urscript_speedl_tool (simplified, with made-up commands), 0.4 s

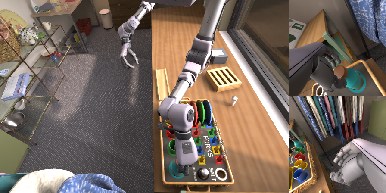R -121 578 745, 57 69 -45, -71 14 -69, 26, tips 15 26 125, 22 67 125, 5 67 125, -13 68 122, -33 68 109. L 84 659 188, 0 100 0, -8 0 100, 44, tips 15 -17 124, 23 -77 125, 5 -76 125, -11 -40 66, -27 -38 59. Base. Camera 851, -7 77 64, 100 9 0

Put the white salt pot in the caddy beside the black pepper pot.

right: speedl(in_tool([0.000, 0.000, 0.000, 0.00, 0.00, 0.00]), a=5)
right: rq_move(186)
right: set_thumb([0.000, 0.000, 0.000])
right: set_index([0.000, 0.000, 0.000])
right: set_middle([0.000, 0.000, 0.000])
right: set_ring([0.000, 0.000, 0.000])
right: set_little([0.000, 0.000, 0.000])
left: speedl(in_tool([-0.005, 0.003, -0.050, 0.00, 0.00, -0.02]), a=5)
left: rq_move(138)
left: set_thumb([0.000, 0.000, 0.000])
left: set_index([0.000, 0.000, 0.000])
left: set_middle([0.000, 0.000, 0.000])
left: set_ring([0.000, 0.000, 0.000])
left: set_little([0.000, 0.000, 0.000])
set_base([0.000, 0.000, 0.000])
